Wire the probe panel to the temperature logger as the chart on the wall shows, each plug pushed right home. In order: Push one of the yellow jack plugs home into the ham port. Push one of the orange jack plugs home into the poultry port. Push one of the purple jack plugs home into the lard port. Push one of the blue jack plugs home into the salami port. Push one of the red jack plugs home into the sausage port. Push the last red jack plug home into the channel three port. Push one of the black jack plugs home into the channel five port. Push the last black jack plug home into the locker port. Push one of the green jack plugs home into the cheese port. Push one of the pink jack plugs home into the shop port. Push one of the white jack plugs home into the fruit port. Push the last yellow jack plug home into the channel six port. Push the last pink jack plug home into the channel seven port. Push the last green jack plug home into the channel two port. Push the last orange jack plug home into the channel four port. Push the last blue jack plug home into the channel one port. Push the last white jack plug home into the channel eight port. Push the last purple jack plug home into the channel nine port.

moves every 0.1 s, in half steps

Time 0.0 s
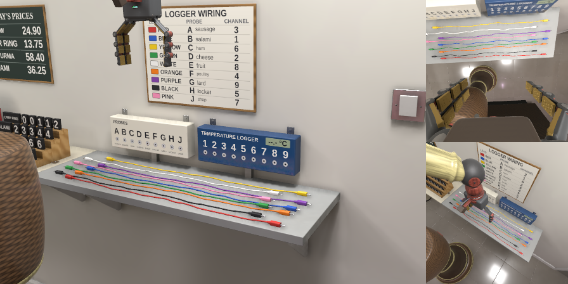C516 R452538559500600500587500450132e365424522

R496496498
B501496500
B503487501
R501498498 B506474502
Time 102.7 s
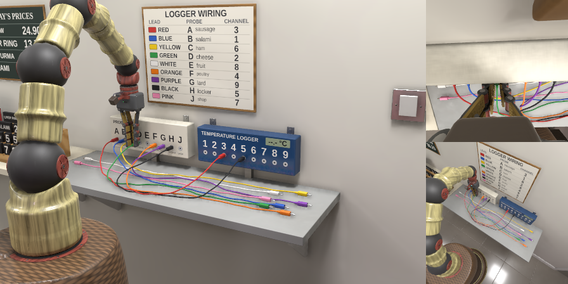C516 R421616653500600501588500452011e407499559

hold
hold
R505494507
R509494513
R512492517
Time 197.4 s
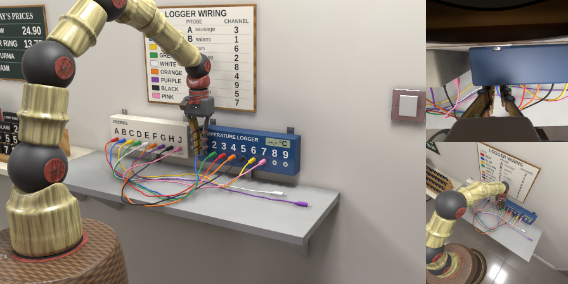C516 R483615619500600500588500452011e431496544

R513492520
R510492516
hold
hold
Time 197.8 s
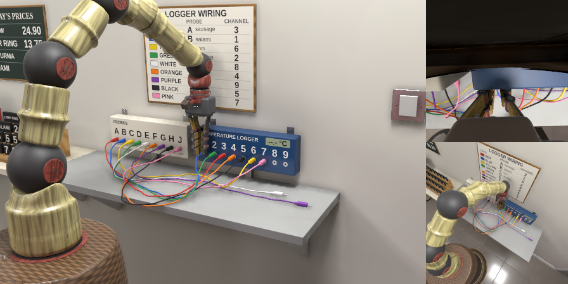C516 R484615620499600499588500452011e432497546

R505494507
R502496501506500496511
R500496500
hold
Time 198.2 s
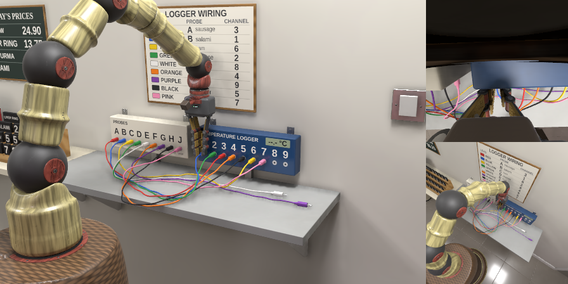C516 R484615620500600501588500452012e431496544

hold
hold
hold
hold
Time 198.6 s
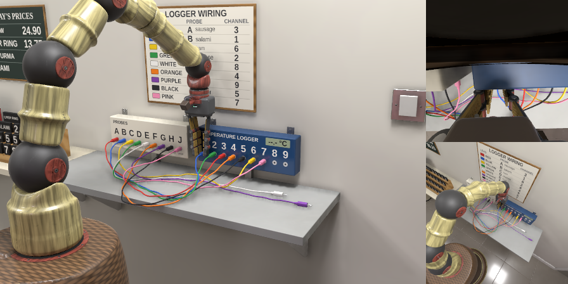C516 R484615621501600502588500452022e431495544

hold
hold
R499488493500502500500
R501478480500506500500
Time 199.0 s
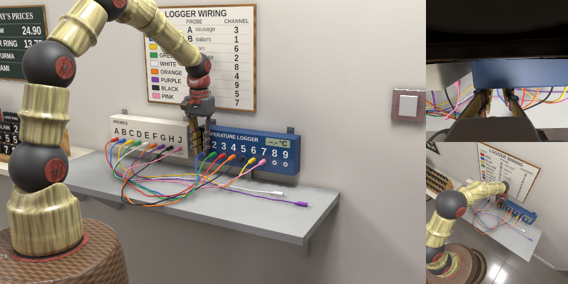C516 R484615620501600502587500451022e431495543

R512470454500518500500
R527472428500534500500
R554482411499554502500
R579492405499570502500
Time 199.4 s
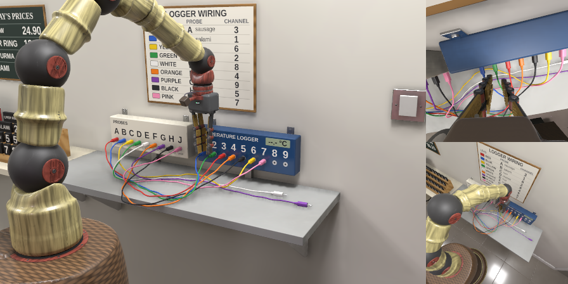C516 R488610610501600502578500437022e430491535

R598500408499578502500
R603500415497580501500
R605498421497580501500
R606498423498580499500
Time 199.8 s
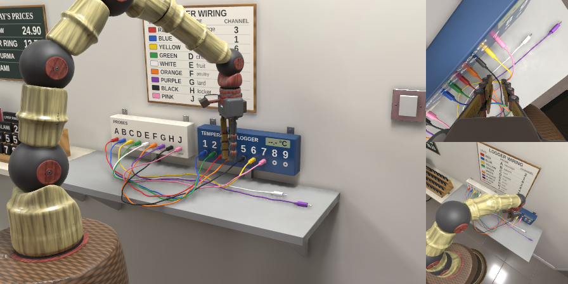C516 R511610590500600501525501403022e439492530

R612510433498580499500
R614526447498578499500
R602556466498566499500
R581578480498550499500
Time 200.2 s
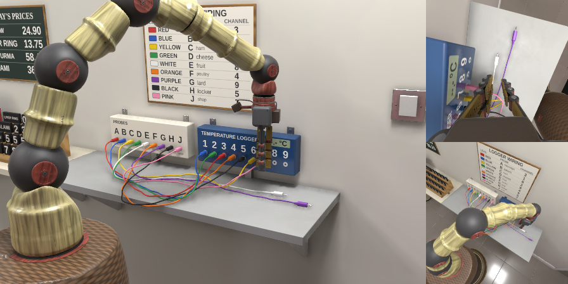C516 R531614579499600501476501403022e454500529

R547572490498530499500
R520548496499514497500
R503520499
hold
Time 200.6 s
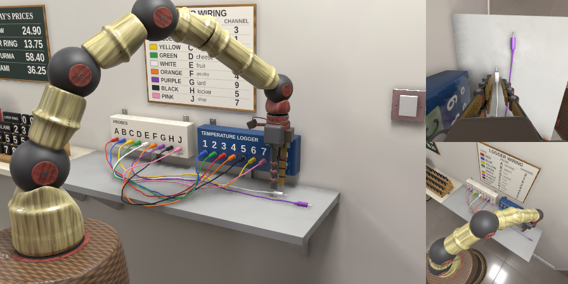C516 R541627577499600500457500410022e461507532

hold
hold
hold
hold
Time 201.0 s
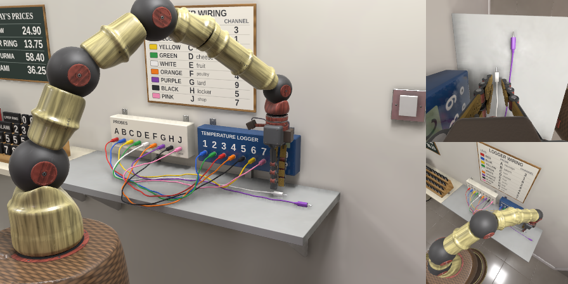C516 R541628577500600500458500409022e461507532

hold
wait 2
R496496500
R495496502
hold
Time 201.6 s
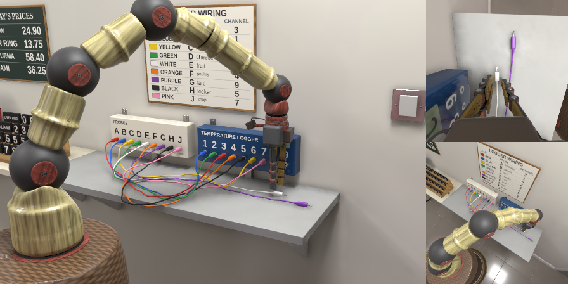C516 R540628577500600500458500409022e461507532

hold
hold
R496506498500504500500
R495516497500506500500
R495526497
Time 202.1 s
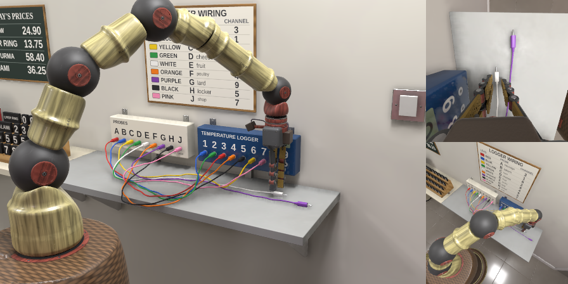C516 R540630577500600500456500410022e462507532

R496526498
R496520498
R498512499
hold
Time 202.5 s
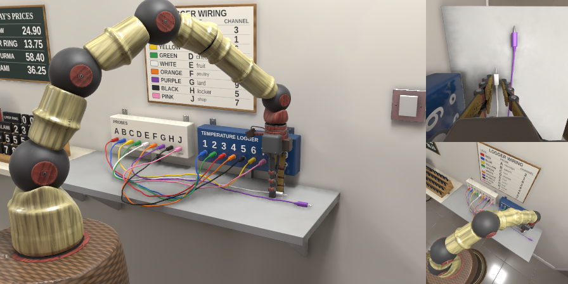C516 R540634577500600500455500411022e463509533

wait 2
R496502498500500500490
R496502498500500500490
R496502498500500500490
hold
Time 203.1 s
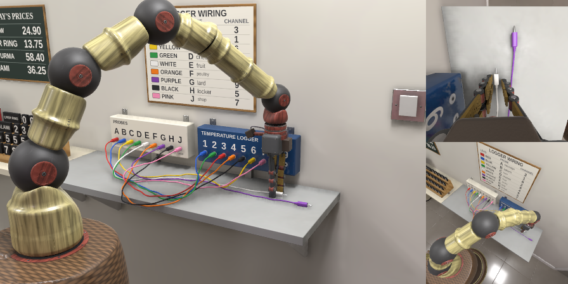C516 R540634577500600500455500411022e463509533

hold
R498502499500500500490
R496500498500500500493
R496500498500500500494
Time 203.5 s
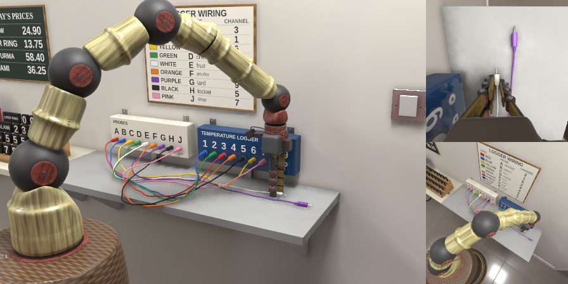C516 R540635577500600500455500411012e463509533

R496500498500500500494
R496500498500500500494
hold
hold
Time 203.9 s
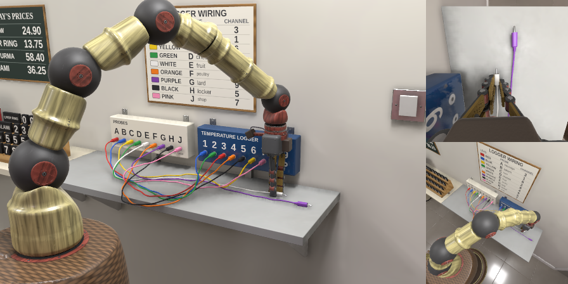C516 R540635577500600500455500411011e463509533

R496482500500492500500
R495460502500482500500
R493428505501464498500
R490412506500448500500
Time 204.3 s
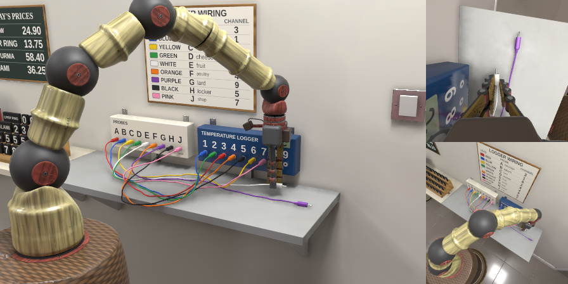C516 R539625578501600501473501404011e460506532

R490420506500436500500
R491448509500428500500
R491474509500426500500
R491490509500428500500
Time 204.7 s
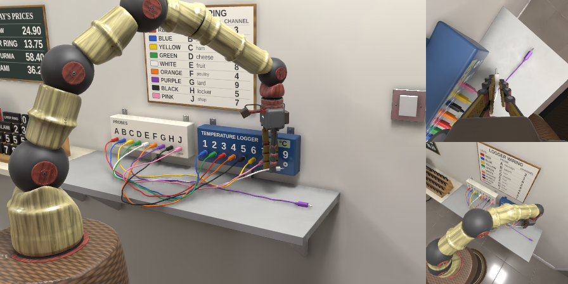C516 R538616579500600501524501403011e456502530

R489496508500428500500
R488496510501426498500
R487496509501428498500
R489496508501430498500
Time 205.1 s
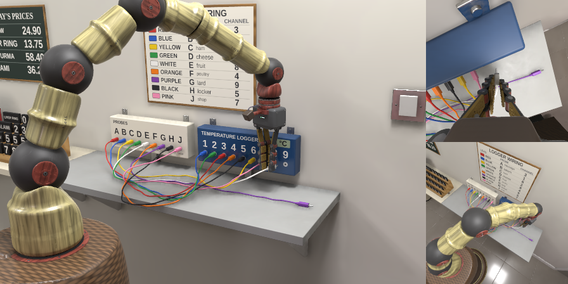C516 R536616582501600501570500428011e455501531

R495496511500440500500
R498496513500454500500
R500496513500472500500
R500496509501488498500
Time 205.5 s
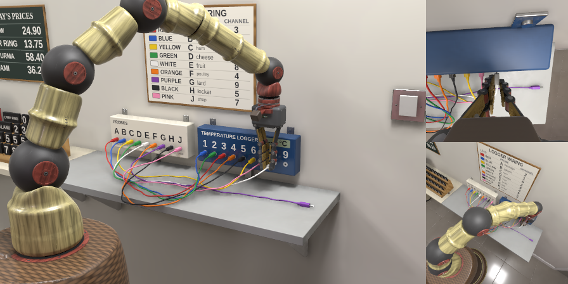C516 R536616584500600501587501451011e455502532

R500496504
hold
R496498498500500500500
R496498498
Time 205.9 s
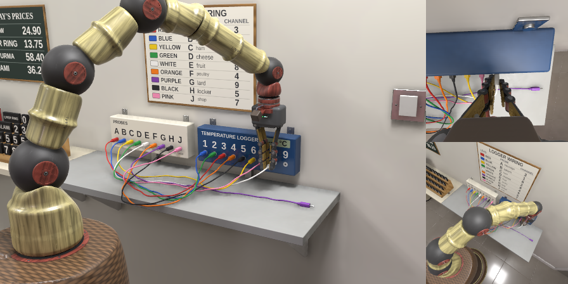C516 R536616585501600502588500452011e455502533

hold
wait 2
R498496504
R501496507
R502496510
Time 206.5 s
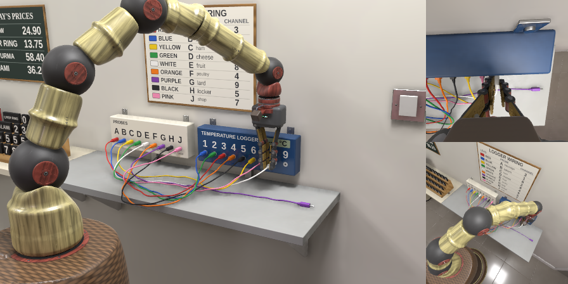C516 R536616585501600501587500452011e456503533

R502496510
R503494508
R502494505
hold
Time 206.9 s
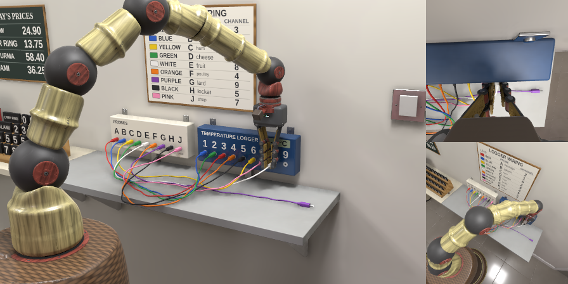C516 R537616587500600501587500452011e457504534

hold
hold
R503494508
R506494514
R508492520
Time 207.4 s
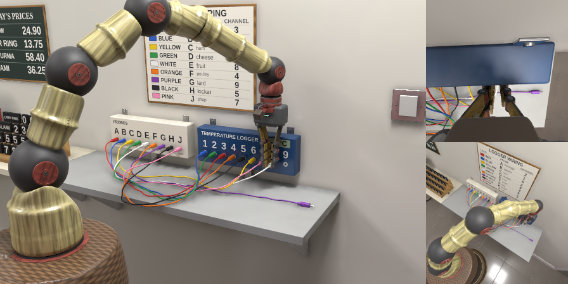C516 R538616588500600501587500452011e458505535

R508492520
R510492521
R507492517
R506492514
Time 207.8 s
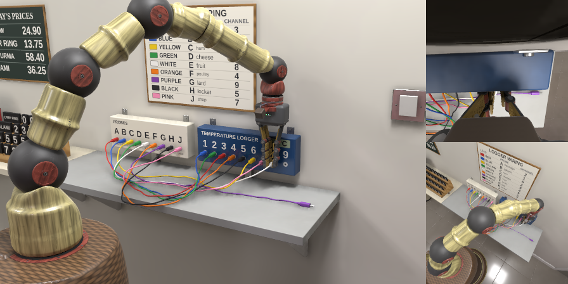C516 R539616589499600500588501452011e459506537

hold
hold
R503494508
R499496502506500496511
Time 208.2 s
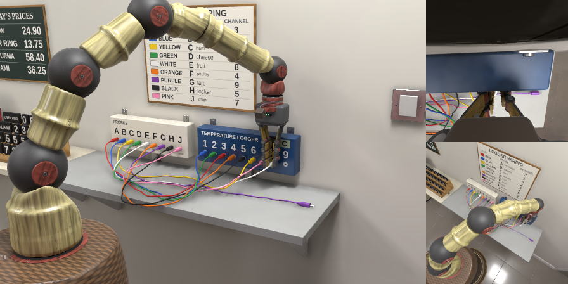C516 R539616589499600500588500452011e459506537

R497496501
hold
hold
hold
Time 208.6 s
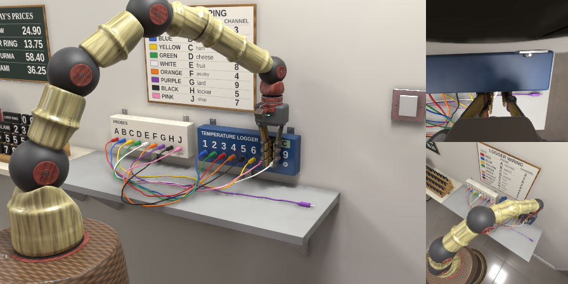C516 R539616590500600502588501452018e458505536

hold
R497494496500500500500
hold
hold
hold
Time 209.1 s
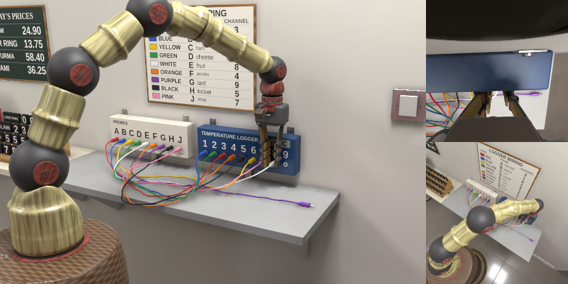C516 R539616590500600502588501452022e458505536

R495486493
R493476483500506500500
R491470460500520500500
R493472438500536500500
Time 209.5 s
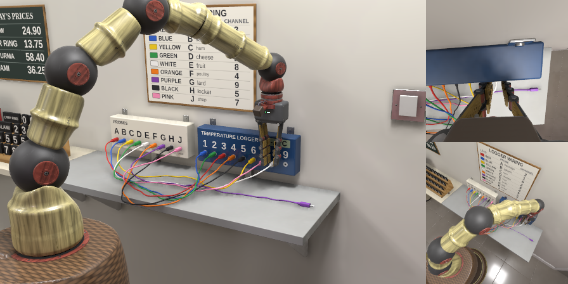C516 R538613586500600502584501446022e456502533

R502482425500556500500
R514490422500572500500
R524498429499580502500
R530498437497584501500
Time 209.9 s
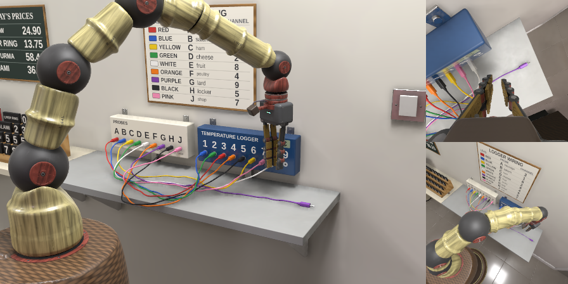C516 R541611570501600502550501413022e455499525

R531498442497584501500
R532498445497582501500
R537506454499582502500
R544520466500580500500
